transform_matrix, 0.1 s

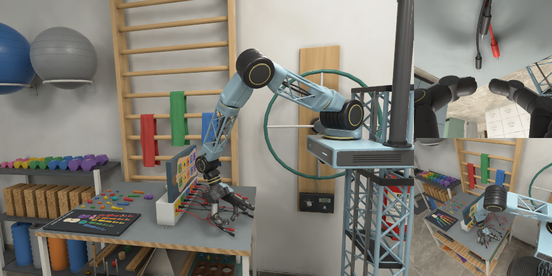R 562 136 860, -35 21 -91, -70 -71 11, 16, tips 0 -21 158, 30 125 157, 0 18 161, -30 123 159. Camera 541 1211 1394, 10 -98 -15, -99 -10 -4
matrix: 0.622 -0.699 -0.354 0.562 -0.673 -0.708 0.214 0.136 -0.400 0.106 -0.910 0.860; gripper: 0.016; thumb: 0.000 -0.021 0.158; index: 0.030 0.125 0.157; middle: 0.000 0.018 0.161; ring: -0.030 0.123 0.159

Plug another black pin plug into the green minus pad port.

matrix: 0.628 -0.692 -0.355 0.561 -0.668 -0.714 0.210 0.139 -0.398 0.105 -0.911 0.859; index: 0.030 0.124 0.157; ring: -0.030 0.125 0.157
